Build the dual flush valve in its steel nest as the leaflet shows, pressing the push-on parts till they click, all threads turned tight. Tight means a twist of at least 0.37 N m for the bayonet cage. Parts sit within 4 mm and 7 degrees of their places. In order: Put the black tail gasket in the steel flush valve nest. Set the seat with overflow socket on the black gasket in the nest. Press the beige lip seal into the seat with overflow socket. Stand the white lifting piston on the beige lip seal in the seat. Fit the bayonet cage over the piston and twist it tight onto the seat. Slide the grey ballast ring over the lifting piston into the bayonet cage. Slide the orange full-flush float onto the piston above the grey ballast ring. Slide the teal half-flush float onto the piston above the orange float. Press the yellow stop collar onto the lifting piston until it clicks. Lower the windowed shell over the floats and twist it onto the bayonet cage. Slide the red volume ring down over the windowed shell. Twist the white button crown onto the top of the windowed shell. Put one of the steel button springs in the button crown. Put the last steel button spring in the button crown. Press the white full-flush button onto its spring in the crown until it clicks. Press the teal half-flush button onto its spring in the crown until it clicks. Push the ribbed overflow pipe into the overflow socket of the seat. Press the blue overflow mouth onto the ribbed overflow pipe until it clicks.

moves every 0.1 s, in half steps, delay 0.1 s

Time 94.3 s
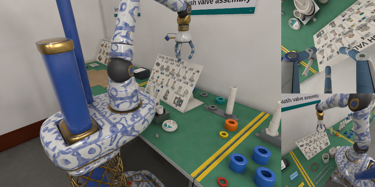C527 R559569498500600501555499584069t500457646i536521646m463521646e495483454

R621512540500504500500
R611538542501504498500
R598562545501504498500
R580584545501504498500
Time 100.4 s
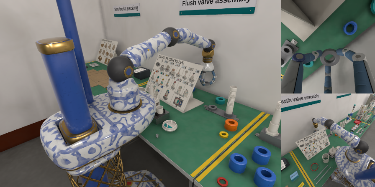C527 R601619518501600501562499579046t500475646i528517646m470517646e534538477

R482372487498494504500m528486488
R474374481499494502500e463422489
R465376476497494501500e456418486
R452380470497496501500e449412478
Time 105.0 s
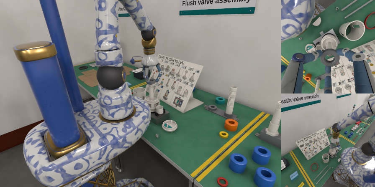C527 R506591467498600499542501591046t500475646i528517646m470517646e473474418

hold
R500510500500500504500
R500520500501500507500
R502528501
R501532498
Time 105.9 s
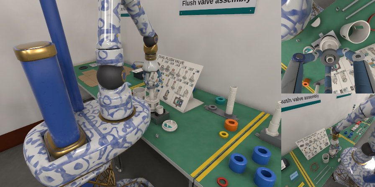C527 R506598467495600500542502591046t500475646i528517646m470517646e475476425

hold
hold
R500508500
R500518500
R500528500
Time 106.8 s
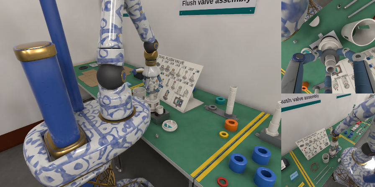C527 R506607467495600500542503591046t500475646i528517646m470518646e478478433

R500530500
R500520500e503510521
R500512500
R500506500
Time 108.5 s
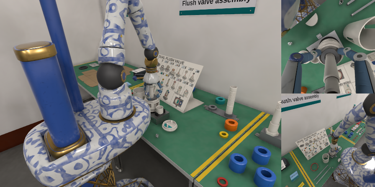C527 R506615467495600500542502591052t500471645i532519647m469519646e481482440

hold
Ri500499500m496502501
Ri498498500m495502501
R500498500t500490501i504501501m489506501
R500496500t500486501i507504501m484508501
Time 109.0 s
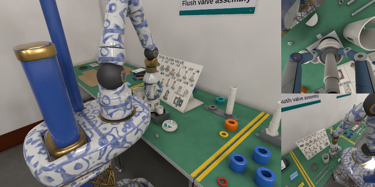C527 R506615467495600500542502591053t500471645i531518646m468519646e481482440

R500488500t500487501m483509500
R500478500m491505500
R500460500m502499500
R500438500m508496500
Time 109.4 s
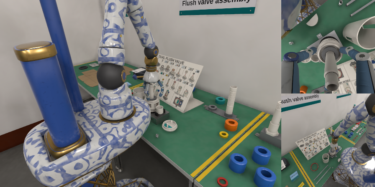C527 R506612468495600500542502591078t500457646i538522647m453527646e479481438

R504416500m508495500
R512396497
R540410486500498500500m503498500
R581450470500496500500
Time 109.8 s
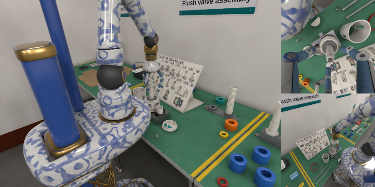C527 R507595467495600500542502591074t500456646i538522647m460523647e474475423

R609486459498494499500
R617506454498492499500
R616518452499488497500
R616526452499486497500
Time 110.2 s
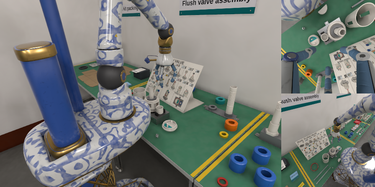C527 R527590459495600500538502593073t500456646i538522647m461522647e479476423

R616530454499486497500
R614534453502486496500
R612540452502486496500
R611544454500484496500e583546527
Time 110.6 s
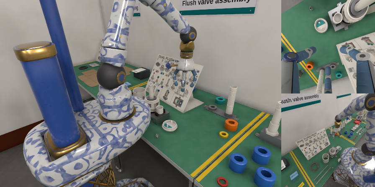C527 R551595450496600500528501596073t500456646i538522647m461522647e493482432

R610546455500484496500e584552518
R608550455500486496500e588556507
R607554454502486496500e589562499
R606560456502488496500
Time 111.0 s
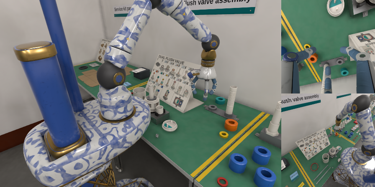C527 R574604440497600499518501598072t500456646i538522647m461522647e512493436

R602566458500488496500
R598572458500490496500
R582572464502494496500
R560570473
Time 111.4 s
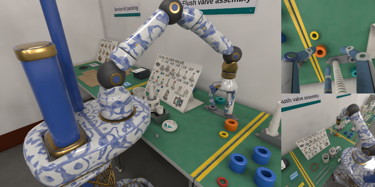C527 R596617431498600499509501600072t500456646i538522647m461522647e530509433

R536558484
R517542493
R504528500
R499516502
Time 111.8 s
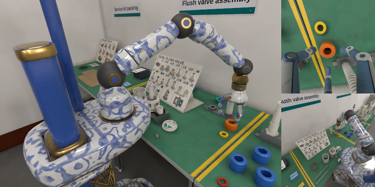C527 R605629427499600500508500600072t500456646i538522647m461522647e539521430

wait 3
R500500500
hold
hold
R501508498
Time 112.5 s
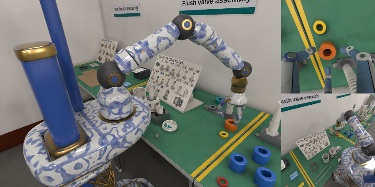C527 R605631427500600500508500600072t500456646i538522647m461522647e539522430

R502518496
R502532496
R501540498
R500536500
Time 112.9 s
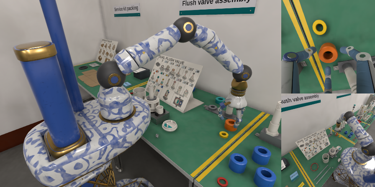C527 R605636426500600500509500600072t500456646i538522647m461522647e540524430

R498528499
R500516500
R500508500
R500504500
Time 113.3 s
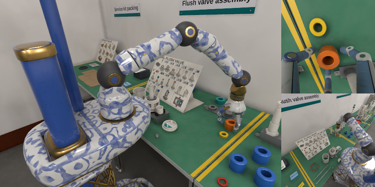C527 R605641426500600500508500600072t500456646i538522647m461522647e542528430

hold
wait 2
Rt500505500i495497500m504498500
hold
Rt500505500m504498500
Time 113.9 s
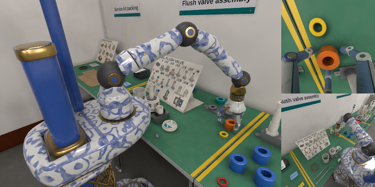C527 R605642426500600500508500600071t500457646i538522647m462522647e542529430

Rt500505500i495497500m504498500
Rt500505500i495497500m504497500
Rt500505500i495497500m504497500
Rt500505500i495497500m504497500
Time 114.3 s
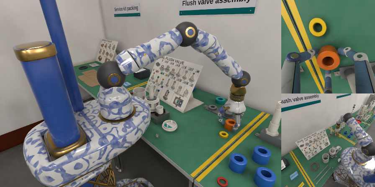C527 R605642426500600500508500600058t500464646i531518647m467519647e542529430

Rt500505500i495497500m505498500
Rt500502499i496497498m504498499
Rt500508497i488493495m512494496
Rt500515495i480488492m519489493
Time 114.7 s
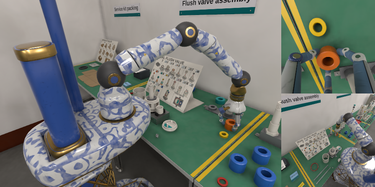C527 R605642426500600500508500600053t500466647i529517647m469518647e542529430

Rt500517494i478488490m521488491
Ri479488491
hold
hold
R500492500
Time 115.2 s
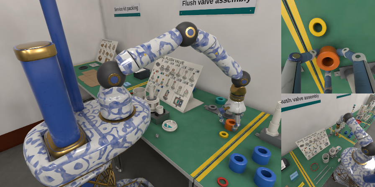C527 R605642426500600500508500600050t500467646i528516646m470517646e542529430

R500482500
R498468499500498500500
R495454502500496500500e483468507
R480436504500494500500
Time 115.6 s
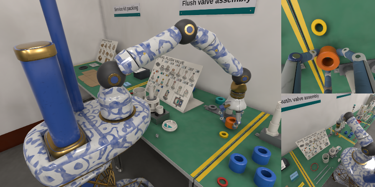C527 R605637426500600500508500600050t500467646i528516646m470517646e541526429

R463422509500490500500
R440416513500484500500
R419416521499478502500
R406424528499476502500
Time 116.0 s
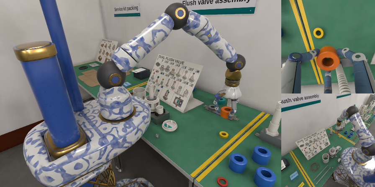C527 R595621428501600500498500600050t500467646i528516646m470517646e533511431

R398430531499474502500
R395436534499472502500
R393442537498468504500
R393448542498468504500
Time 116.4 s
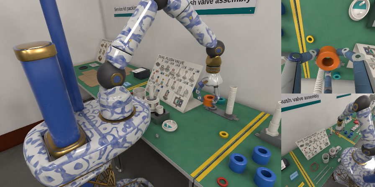C527 R574607435501600500479500598050t500467646i528516646m470517646e515493430

R394450544499468502500
R393452546499468502500
R392454548498468504500
R391456552498470504500i480487492
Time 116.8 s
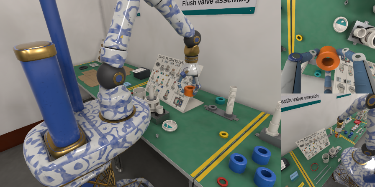C527 R551596444501600499457501590050t500467646i528516646m470517646e496481426

R393460553499470502500
R392462554499472502500
R393464557498474504500
R394468560501476503500
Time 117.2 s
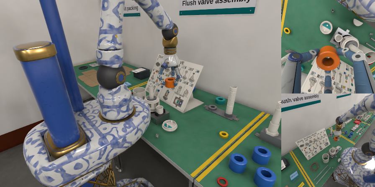C527 R529588455501600498439502579050t500467646i528516646m471517646e480475419

R395474561501480503500
R411486550499486502500
R434500541499492502500
R464514525
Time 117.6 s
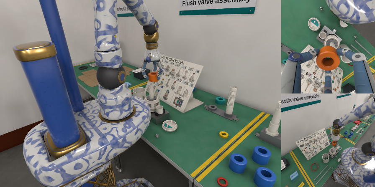C527 R509584466502600498429503571050t500467646i528516646m471517646e472473413

R487522509
R497518501
R500508500
R500502500
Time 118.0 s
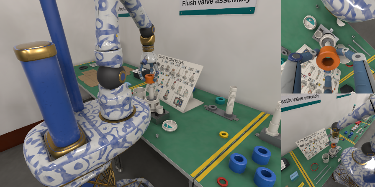C527 R506588469501600498429502570050t500467646i528516646m471517646e473474416

hold
hold
R503510499
R504520497499500502500
R504530497
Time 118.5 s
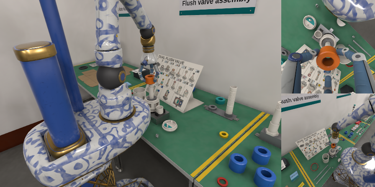C527 R506589468500600498429502570050t500467646i528516646m471517646e473474417

R503532499500500500500
R500526500
R500516500
R500508500
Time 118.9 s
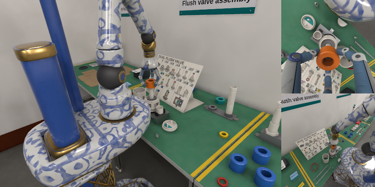C527 R506595468500600498429502570050t500467646i528516646m471517646e476475422

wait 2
Rm519488492
R500500500
R500508500
R500518500
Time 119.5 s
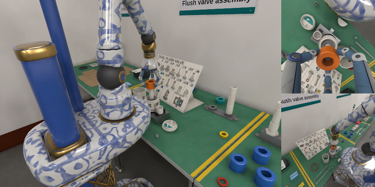C527 R506596468500600498429501570050t500467646i528516646m470517646e476475422

R500528500
R501536498
R501544498
R500548500e513516542
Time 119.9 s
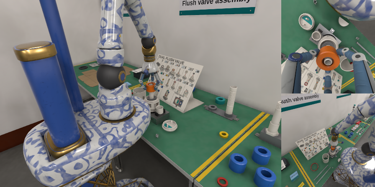C527 R506602468500600498429501570050t500467646i528516646m470517646e479477427

R498540499
R498530499
R501520498
R500512500
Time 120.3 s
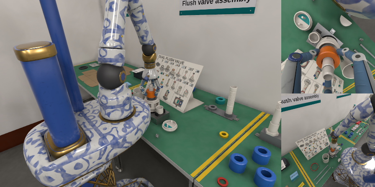C527 R506610468500600498429501570050t500467646i528516646m470517646e482480434

R500506500
hold
hold
hold
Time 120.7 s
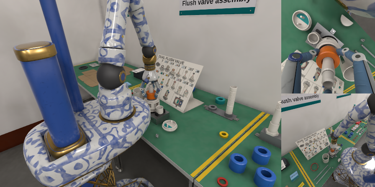C527 R506612468500600498429501570050t500467646i528516646m470517646e483480436

Rt500508498i489493497m510494497
Rt500501500i499500500m501500500
Rt500499500i501500500m499500500
Rt500499500i501501500m499501500
Rt500498500i501501500m499501500
Rt500498500i502501500m498501500
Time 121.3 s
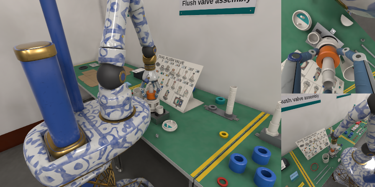C527 R506612468500600498429501570054t500465646i530517647m469518646e483480436

hold
Ri503501500
Rt500499500
Rt500499500
Rt500499500
hold
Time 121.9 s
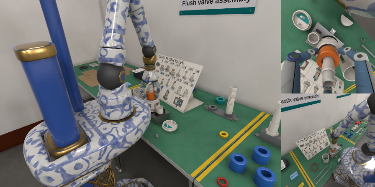C527 R506612468500600498429501570060t500462646i533519647m467519646e483480436

hold
R500496500t500494500i504503499m496503500
R500492500t500493500i505503499m495504500
R500482500i505503500m495503500
R500470500
R500446500
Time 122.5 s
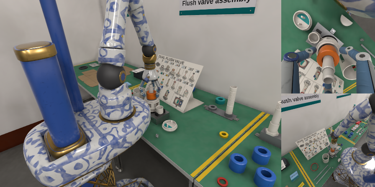C527 R506610468500600498429501570071t500456646i537521646m463522646e482479434

R500424500
R506400501
R521390503500498500500
R555402506500494500500
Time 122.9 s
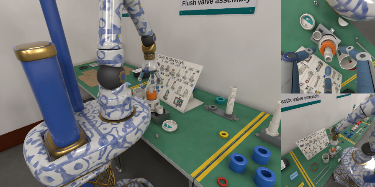C527 R507595468500600498429501570073t500455646i539522647m462522646e476475422

R590424510499492502500
R615444515499490502500
R624458515500490500500
R626468514500488500500
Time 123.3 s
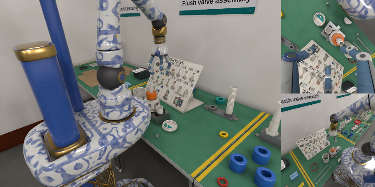C527 R523577470500600499425501566073t500455646i539522647m462522646e477475419

R626474514501488498500
R630482516501486498500
R629488518501486498500
R629494518501486498500
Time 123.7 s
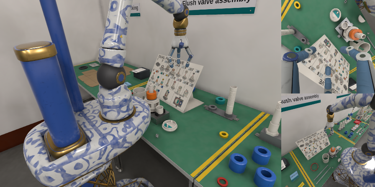C527 R549571473500600499419500559073t500455646i539522647m462522646e489480429

R629502518503486499500e584558547
R629512518503486499500
R626522519502488496500
R622538519502488496500
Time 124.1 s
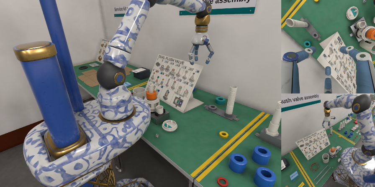C527 R576570477499600499414500551073t500455646i539522647m462522646e508492440

R614556517504488497500
R597582516504490497500
R576598512504494497500
R545596508501496498500
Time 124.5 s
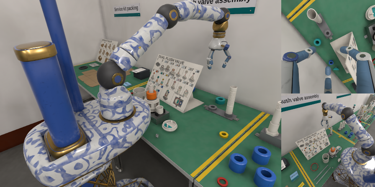C527 R600581481500600500410500543073t500455646i539522647m462522646e528515444

R520584505
R505560503
R500536500
R500514500500500500500
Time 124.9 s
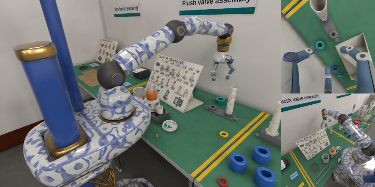C527 R606599482500600500409500542073t500455646i539522647m462522646e534527446

R500504500
hold
hold
hold
B506500500
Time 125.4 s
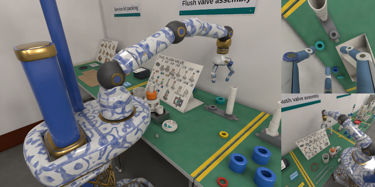C527 R606600482500600500409500542073t500455646i539522647m462522646e535528446

B515501500
B524501501
B528501501
B529501500
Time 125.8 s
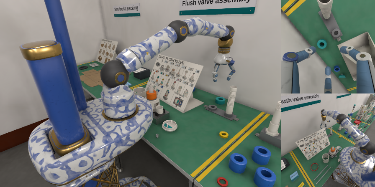C527 R610600486500600500409500542073t500455646i539522647m462522646e539528450

B523501500
B514500500
hold
hold
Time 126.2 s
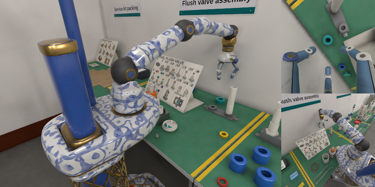C527 R618601492500600499409500542073t500455646i539522647m462522646e546528456

hold
hold
hold
hold
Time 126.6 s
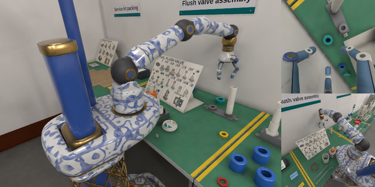C527 R618600492500600500409500542073t500455646i539522647m462522646e546528456

R500512500
R500530500
R498552499
R499568497
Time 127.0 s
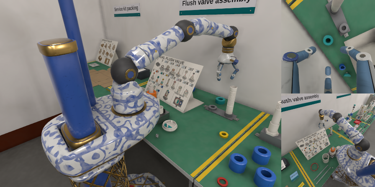C527 R618603492500600500409500542073t500455646i539522647m462522646e547529456

R499586497
R499598497
R498588499
R498570499
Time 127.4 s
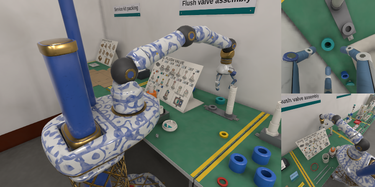C527 R618621492499600499409500542073t500455646i539522647m462522646e549536457

R500548500
R500530500
R500516500
R500506500
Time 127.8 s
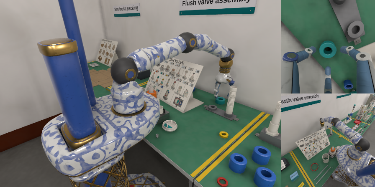C527 R618632492500600500409500542073t500455646i539522647m462522646e550543457

R500502500
hold
hold
hold
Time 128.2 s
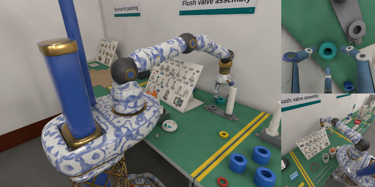C527 R618633492500600500409500542073t500455646i539522647m462522646e550543457

R501506498
R503514495
R503526495503500499500
R499534497
R498532499
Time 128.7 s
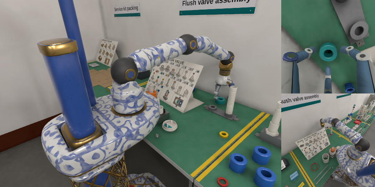C527 R618637491500600500409500541073t500455646i539522647m462522646e551545457

R500524500
R500514500
R500506500
R500502500
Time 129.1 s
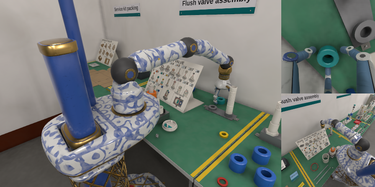C527 R618642491500600501409500541073t500455646i539522647m462522646e551548457

hold
hold
hold
Rt500505500i495498500m504498500
hold
